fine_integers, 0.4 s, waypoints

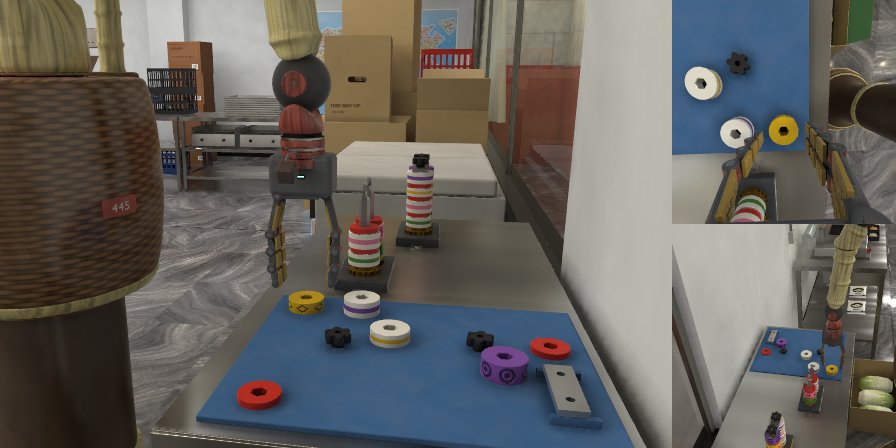R 440 139 66, 1 0 -100, -93 -37 -1, 67. Base. Camera 935 -570 361, -51 82 -25, 85 53 0
44018,13928,6569,-25992,17578,-81,6711,0,0,0

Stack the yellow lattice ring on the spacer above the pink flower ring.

44005,13980,3557,-25988,17579,-92,6712,4,-4,0
